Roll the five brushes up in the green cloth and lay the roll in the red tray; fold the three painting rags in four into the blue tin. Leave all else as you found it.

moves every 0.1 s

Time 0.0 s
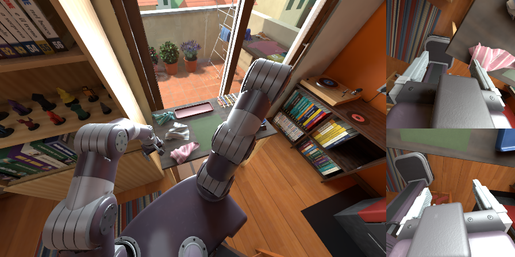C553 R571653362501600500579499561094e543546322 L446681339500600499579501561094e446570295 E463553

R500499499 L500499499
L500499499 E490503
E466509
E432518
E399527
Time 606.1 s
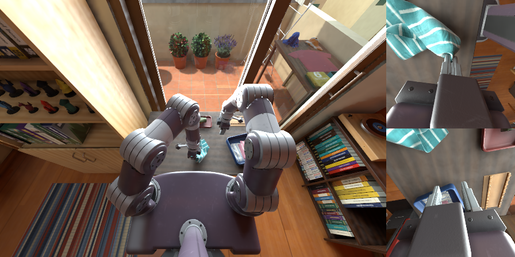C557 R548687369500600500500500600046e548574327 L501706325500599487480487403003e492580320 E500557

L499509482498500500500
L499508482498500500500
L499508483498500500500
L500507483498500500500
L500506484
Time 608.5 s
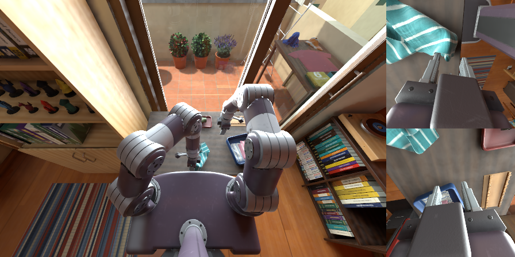C557 R549686369500600500500500600046e549574327 L500710314500599484482484403046e494584315 E500557

R507498498 L497486505503496500500
R506498499 L496486505502496501500
R506498499 L496487505502496501500
R506498499 L496488506502495501500
R506498499 L497488506502493501500
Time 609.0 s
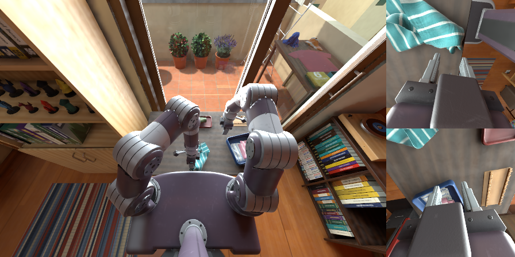C557 R553686369500600500500500600046e551573327 L499703317500599488490488401046e492577315 E500557

R506498499 L498491506502490501500e501491506
R507498499e504501499 L499494506502487501500e500494506
R507498499 L498496507501485501500
R506499499 L498497508501483501500
R506497500 L499497508501483501500
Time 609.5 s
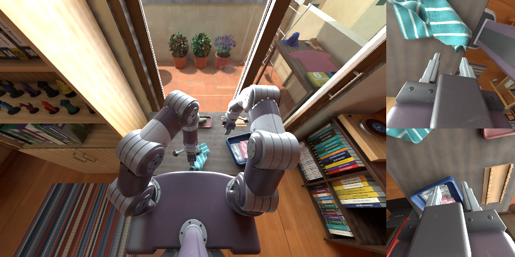C557 R557686369500600500500500600046e553574326 L498701321501600491515491402046e492574318 E500557

R506498499 L499497507501483501500
R506498499 L499497507501483501500
R506498499 L499497508501483501500
R506498499 L499497508501483501500
R506498499 L499497508501483501500
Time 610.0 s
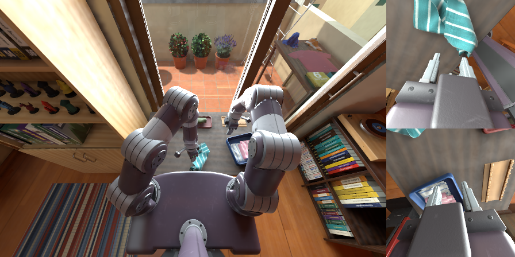C557 R560686369500600500500500600046e556574326 L498699326501600492545493411046e492573321 E500557

R506498499 L499497507501483501500
R506498499 L499497507501483501500
R506498499 L499497507501483501500
R506498499 L499497508501483501500
R506498499 L499497508501483501500
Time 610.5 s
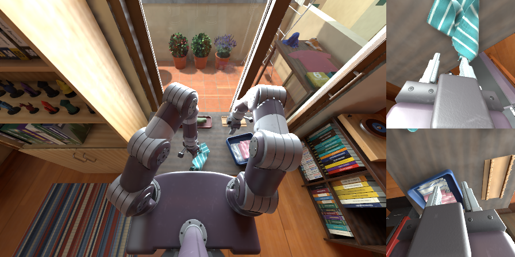C557 R564685369500600500500500600046e558574326 L498698330501600494570495429046e491572324 E500557

R506498499 L499497508501483501500
L499497507501483501500
L500497507501483501500
L500498507501482501500
L501500507501482501500
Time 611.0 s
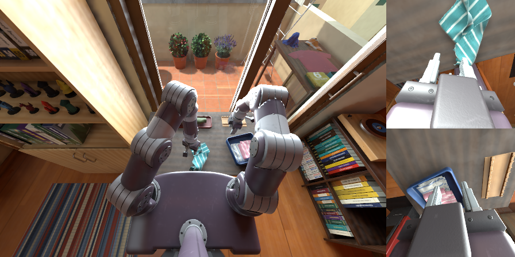C557 R566685369500600500500500600046e559574326 L498697335500600496589498454046e491571325 E500557

L502501508501481500500
L503501508501481500500
L503501507501481500500
L502501506501482500500
L502501507500482500500
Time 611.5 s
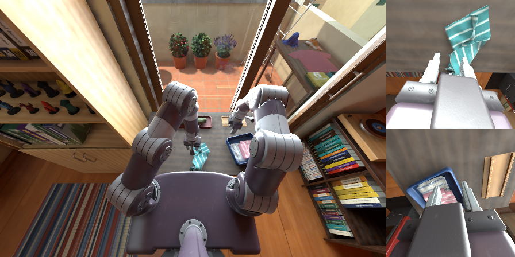C557 R566685369500600500500500600046e559574326 L500698339500600498599499487046e491573326 E500557

L502501507500482500500
L503501507501481500500
L503501507501481500500
L502501507501482500500
L502501507501482500500
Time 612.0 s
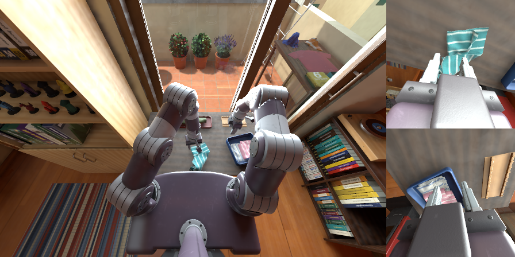C557 R566685369500600500500500600046e559574326 L501699343500600498598500520046e491575327 E500557

L502501507500482500500
L502501507500482500500
L502501507501482500500
L502501507501481500500
L503501507501481500500
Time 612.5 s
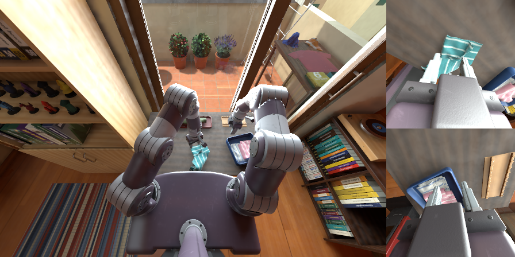C557 R566685369500600500500500600046e559574325 L503700347500600499586500552046e491577328 E500557

L502502506500482500500
L502502505500482500500
L502502505501482500500
L503502504501483500500
L503503503500483500500
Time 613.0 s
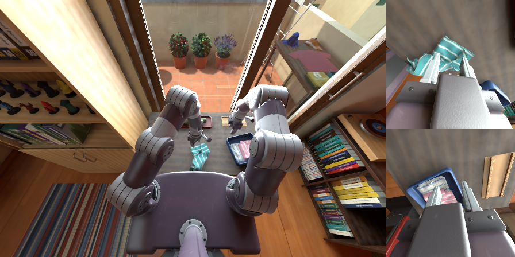C557 R566685369500600500500500600046e559574325 L505702351500600500564500577046e492579329 E500557

L503503504500482500500
L503503504500482499500
L502503504500482499500
L502503503500482500500
L502502503500483500500
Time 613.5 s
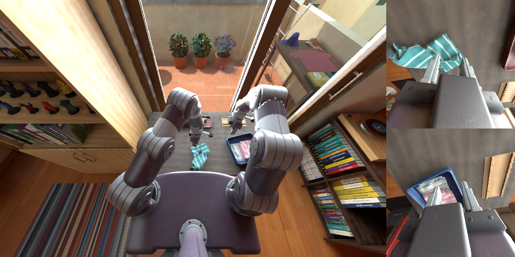C557 R566685369500600500500500600046e559574325 L506704353500600499536501593046e492582330 E500557

L503502504501483500500
L503503504501482500500
L503503503500482500500
L502503503500482499500
L502502504500483499500
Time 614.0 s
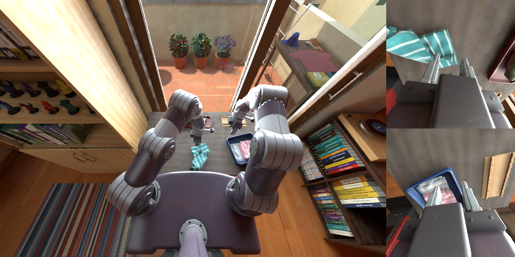C557 R566685369500600500500500600046e558574325 L508706355500600499504501600046e493584330 E500557

L502502504500484500500
L502502503500486500500
L501501501501490500500
L500500500501494500500
hold
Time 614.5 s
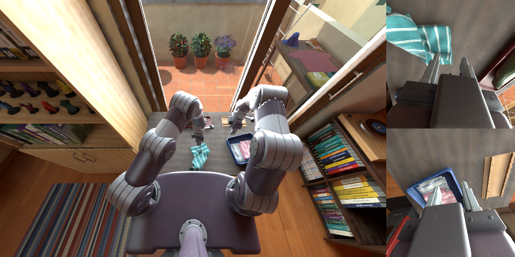C557 R566685369500600500500500600046e558574325 L509707357500600500482500598046e494586331 E500557

hold
hold
L501504498500497500488
L502508496500493500500
L502511495500491499500
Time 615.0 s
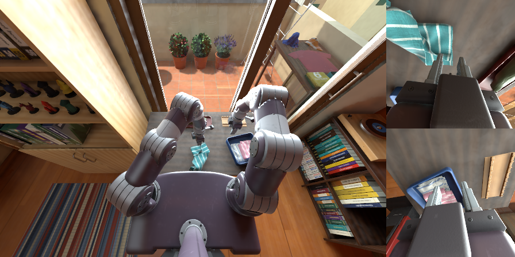C557 R566685369500600500500500600046e559574325 L510709356500600500475500597034e494588331 E500557

L502511495500491499500
L502510496500491500500
L502510496500492500500
L501510496500492500500
L501509496500493500500
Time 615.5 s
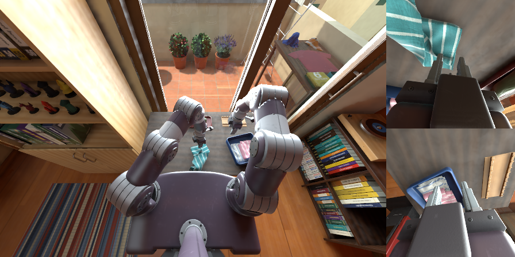C557 R566685369500600500500500600046e558574325 L511715355500600500461500592034e496593331 E500557

L501509497500495500500
L500509498
L499508499
L499508499
L499508499
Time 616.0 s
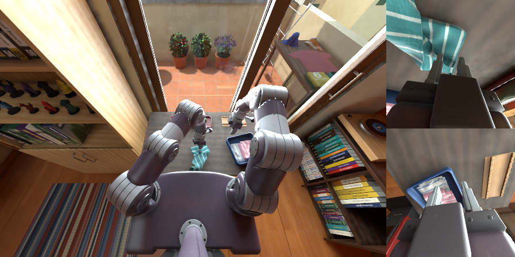C557 R566685369500600500500500600046e558574325 L512720354500600499458501591034e497598332 E500557

L500508499
L499508499
L499507499
L499504499
hold
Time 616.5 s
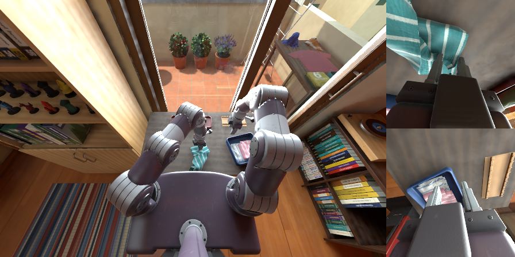C557 R566685369500600500500500600046e558574325 L512724354500600499458501591034e497601332 E500557

hold
hold
L499499500501500499497
hold
L499499499500500500497
hold
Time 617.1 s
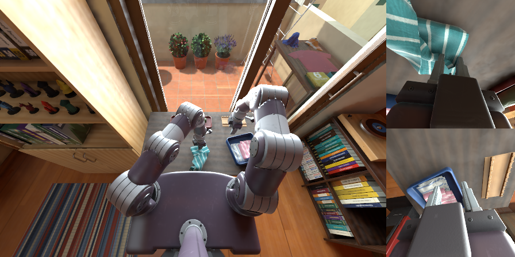C557 R566685369500600500500500600046e559574325 L512724354500600500458500591028e497601332 E500557

L499500499500500500497
hold
L499499499500500500497
hold
L500499499500500500497
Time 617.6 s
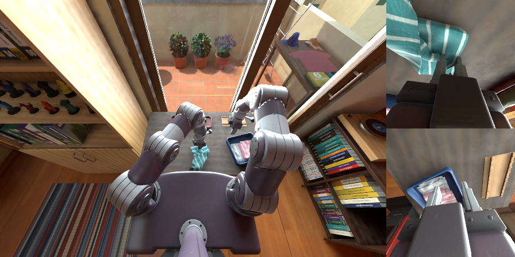C557 R566685369500600500500500600046e558574325 L512724354500600500458500591019e497601332 E500557

hold
L499499499500500500497
hold
L499499499500500500497
hold
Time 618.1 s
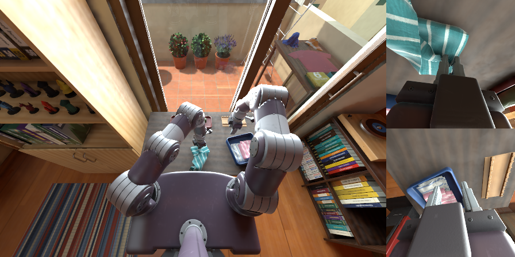C557 R566685369500600500500500600046e558574325 L512724354500600500458500591013e497601332 E500557

L499499499500500500497
hold
L499500499501500500497
hold
L499499499500500500497
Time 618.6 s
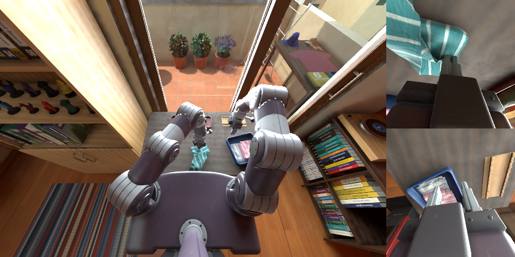C557 R566685369500600500500500600046e558574325 L512724354500600500458500591002e498601332 E500557

hold
hold
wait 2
L500499499500500500508
hold
hold
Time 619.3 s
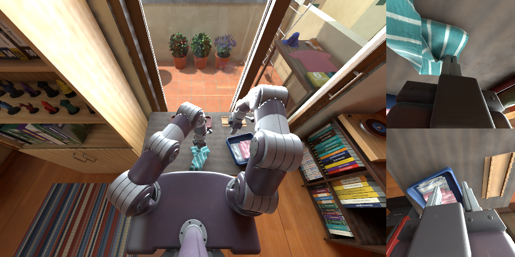C557 R566685369500600500500500600046e558574325 L512724354500600500458500591002e498601332 E500557

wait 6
L499499499500500499504
hold
hold
hold
hold
hold
L498496500
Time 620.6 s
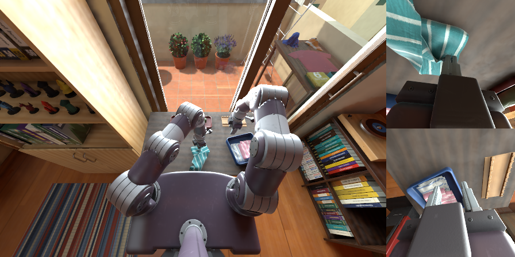C557 R566685369500600500500500600046e558574325 L512724354501600500458501591002e497601332 E500557

L497492500
L497490500
L496490499
L496491499
L496490500
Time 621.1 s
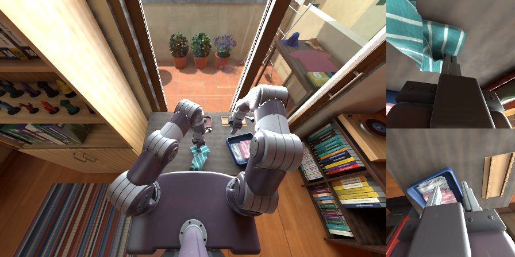C557 R566685369500600500500500600046e558574325 L510719354501600500458500591002e496597332 E500557

L495490500
L494489499
L493489499
L492489498
L492489499
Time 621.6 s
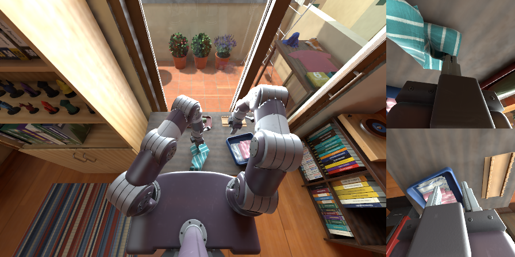C557 R566685369500600500500500600046e559574325 L508714354501600500458501591002e494592332 E500557

L492489499
L493489499
L493489499
L495493499
hold
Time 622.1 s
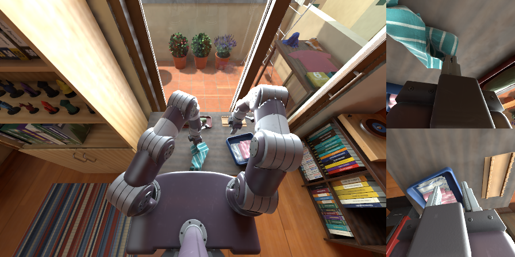C557 R566685369500600500500500600046e559574325 L504709354501600500458501591002e492587332 E500557

L499499499
hold
hold
hold
R498500498500499500500 L498498499500507500500
R496500498 L496497499500514500500
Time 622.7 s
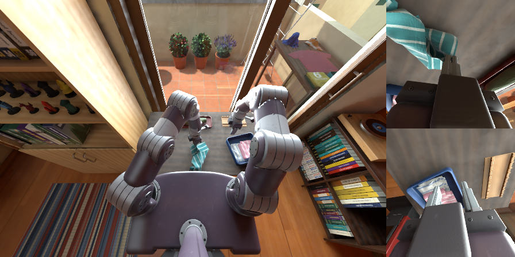C557 R565685369500600500499500600046e558574325 L504709354500600499464501593002e491586332 E500557

R494501498500498500500 L495496499501517500500
R494501498 L495496498501518500500
R494501497500498500500 L494496498500518501500
R495501497 L494497498500518501500
R495501497500499500500 L495496499500517500500
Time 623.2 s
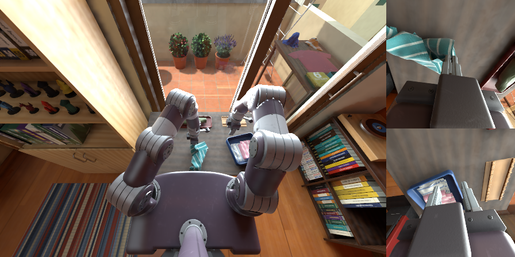C557 R563687368500600500496500600046e557574326 L502707354500600500496500600002e490585332 E500557

R495502497500499500500 L495496499500517500500
R495501497500498499500 L495496498500518500500
R494501497 L495497498500518500500
R494501498500498500500 L495496498500518500500
R495501498 L495496498500518500500
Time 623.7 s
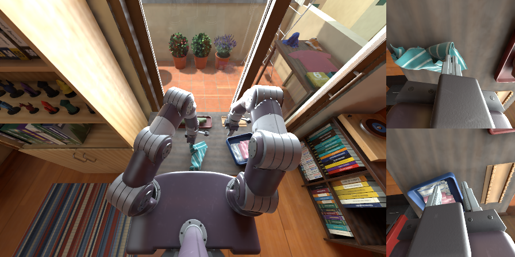C557 R561688367500600500493500600046e556574326 L499706353500600500528500596002e489583332 E500557

R495501498 L495496499500517500500
R495501497501499500500 L495497499500517500500
R494502497501498500500 L495497498500518500500
R493502497500498500500 L495497497500518500500
R491503496500497500500 L495497497500517501500
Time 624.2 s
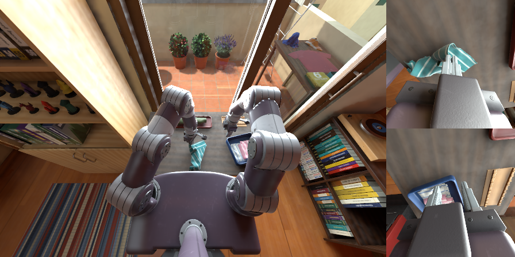C557 R558689366500600500490500600046e554575326 L497704353500600500557500582002e487581332 E500557

R489504495500497500500 L495497498500517501500
R487505494500496500500 L495498498500518500500
R486505494500496500500 L495499497500518500500
R486506494500496500500 L495499497500518500500
R486506495500496500500 L495498497500518500500
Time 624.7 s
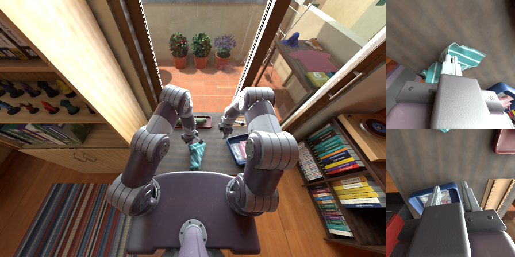C557 R551693364500600500483500599046e551576326 L495704352500600499580501559002e486580332 E500557

R486506494500496500500 L494498497500518500500
R486505494500496500500 L494499497500517500500
R486505494500496500500 L495499497500517500500
R487505495500496500500 L495498497500518500500
R487506495500497500500 L495498497500518500500
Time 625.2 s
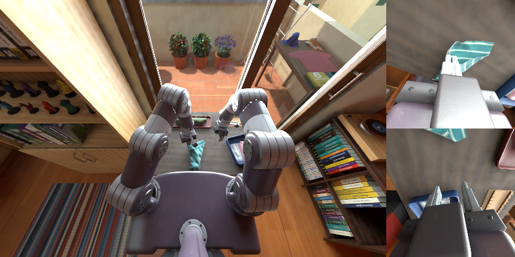C557 R544696361501600500476500597046e546578327 L492703351500600499595500530002e484579332 E500557

R486506494500497501500 L495499497501518500500
R486505494501496501500 L495499497501518500500
R486505494501496500500 L495498497500518500500
R487506494500496500500 L495498497500517501500
R487506495500496500500 L496499497500517501500
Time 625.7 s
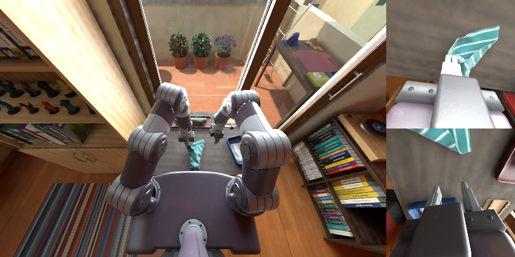C557 R537700359500600500470500595046e542580327 L490703350499600500600501499002e483578332 E500557

R489506496500497500500 L496500497500518500500
R490506496500498500500 L496500498500518500500
R491506496500498500500 L496501497500518500500
R492506496500498500500 L497501497500518500500
R492507496500498500500 L497501497500518500500
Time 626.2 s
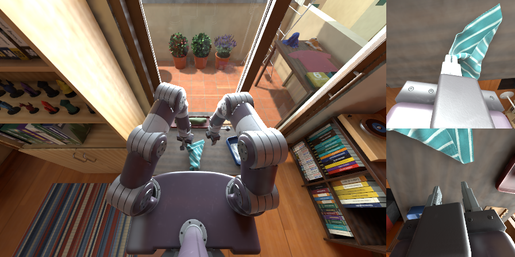C557 R533703357501600500466500594046e538583327 L489704349500600500594500466002e482579332 E500557

R492507497500498500500 L497500497500518500500
R492506497500498501500 L496500497500518500500
R492506496500498501500 L496501497500518500500
R491506496501498500500 L497501497500518500500
R491506496501498500500 L497501497501518500500
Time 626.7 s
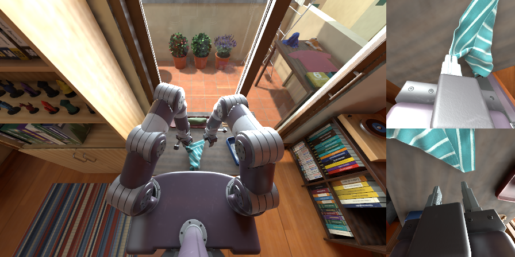C557 R528707356500600500462500593046e535586328 L487705348500600500578500437002e481579333 E500557

R492506496500498500500 L497500497501518500500
R492507496 L497500497500518501500
R492507497500498500500 L497500497500518501500
R492506497 L497501497500518500500
R492506496500498500500 L497501498500517500500
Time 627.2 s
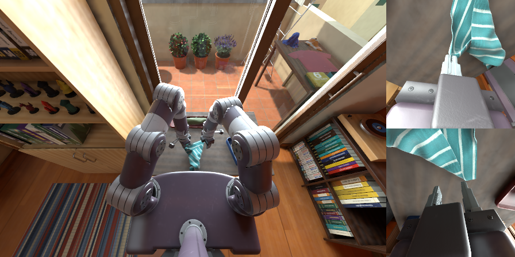C557 R524711354500600500459500591046e531589328 L485705346500600500553500415002e481579333 E500557

R492506496500498500500 L497501498500514500500
L498500498500510500500
R498501499 L499499498500506500500
hold
hold
hold
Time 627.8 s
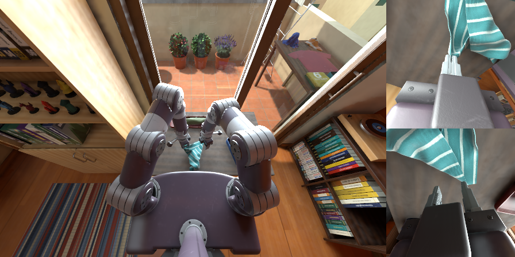C557 R522713354500600500458500591046e530591328 L485705346500600500542500409002e480579333 E500557

R500499499
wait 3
R498501504500500500493
R496503509
R495503512500499500493
R495503512
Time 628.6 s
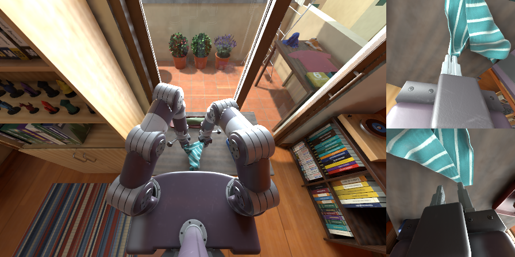C557 R521714357500600500457500590032e529593330 L485705346500600500542500409002e481579333 E500557

R495503512
R495503512501499500500
R495504512
R496504512
R496503511500499500497
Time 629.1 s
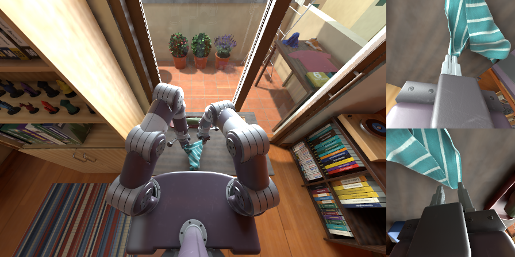C557 R518716364500600500456500590032e528598332 L485705346500600500542500409002e481579333 E500557

R496502509
R497501506
R498500503
hold
R500499500
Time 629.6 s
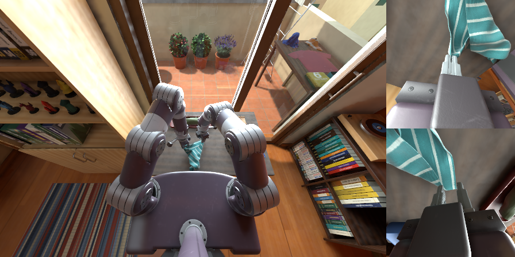C557 R517717367500600500456500590029e528600333 L485705346500600500542500409002e481579333 E500557

hold
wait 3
R499503499
R498507499
R498508498
R498508498
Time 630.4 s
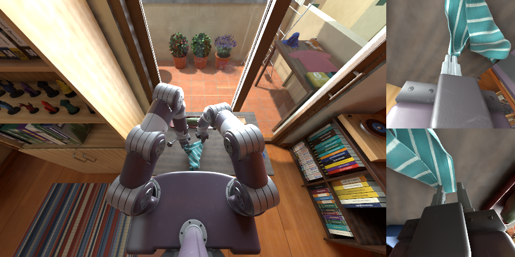C557 R517720367500600500456500590029e527602333 L485705346500600500542500409002e481579333 E500557

R498508498
R498507499
R499505498
R500504499
R500503499
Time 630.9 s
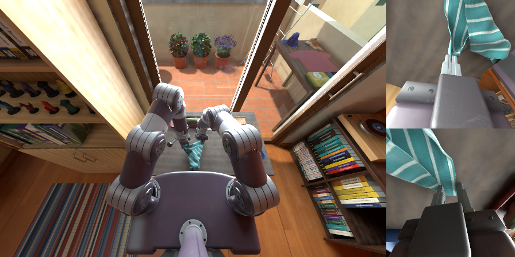C557 R516723367500600500456500590029e527606334 L485705346500600500542500409002e481579333 E500557

R500503499
R500502499
R500503499
hold
hold
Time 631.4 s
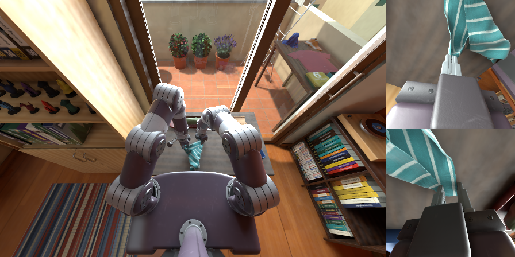C557 R516724367501600500456501590029e527606334 L485705346500600500542500409002e481579334 E500557

L501496500
L501492500
L501489499
L501489499
L501489499
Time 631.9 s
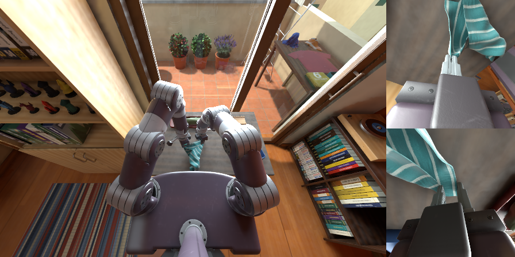C557 R516724367501600500456501590029e527606334 L485701346500600500542500409002e480576332 E500557

L501490500
L501494500
hold
L500499499
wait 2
R500503499499500500500 L500496500
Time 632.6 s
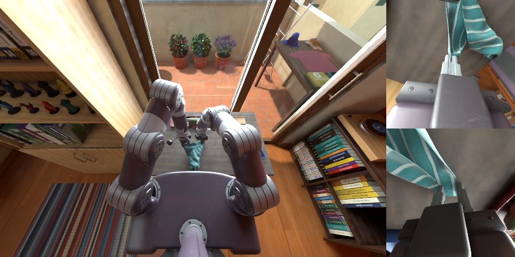C557 R516724367501600499456501590029e527606334 L486699346500600500542500409002e480574331 E500557

R500503499497500499500 L500493500
R500503499497500498500 L500492500
R500504499497500498500 L500493499
hold
L499498499
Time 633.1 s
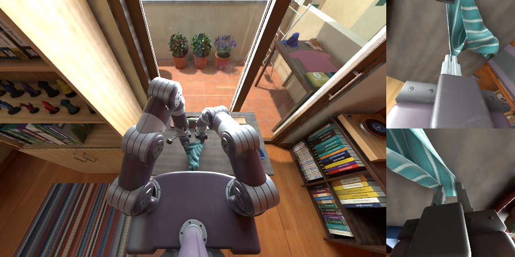C557 R516724368503600495456506589029e526608335 L486696347500600500542500409002e480571330 E500557

R501504498499500499500
hold
hold
R501504498500500500497
R501504497
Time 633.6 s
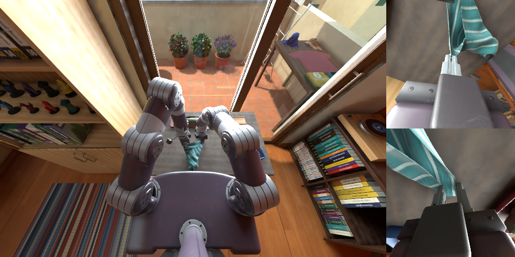C557 R516724368503600494456506589025e526608335 L486696346500600500542500409002e480571330 E500557

R502504496500500499497
R502504495
R502504495499500499497
R502504494
R503504494499500499497
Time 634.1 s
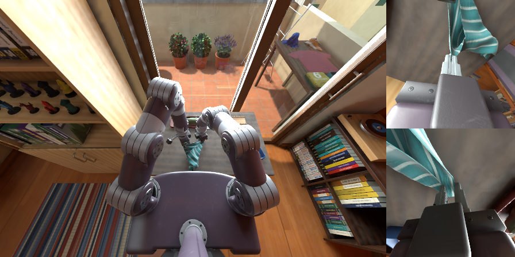C557 R516724367503600495456506589020e526608335 L486696346500600500542500409002e480571330 E500557

hold
R502504495499500500497
R502504496
R502504496499500499497
hold
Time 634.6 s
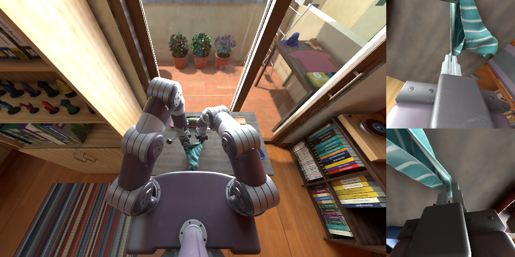C557 R517724366502600494456506589012e527607335 L486696346500600500542500409002e480571330 E500557

R501504497500500499497
hold
R501504497500500499497
hold
R501504497499500500497
